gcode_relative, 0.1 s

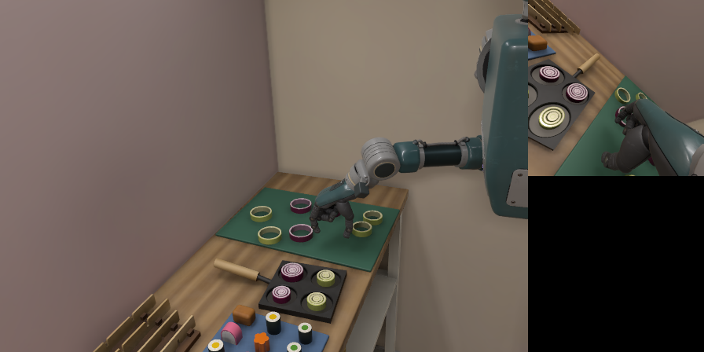R 393 -249 65, 2 -1 -100, 100 0 2, 37, tips 15 11 124, 15 82 125, 6 43 74, -10 40 66, -21 39 59. Base. Camera 149 622 660, 38 -82 -43, -92 -38 -9

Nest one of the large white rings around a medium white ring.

G91 G1 X-10.3 Y-18.7 Z-1.0 A0.0 B0.0 C0.0 S36.7
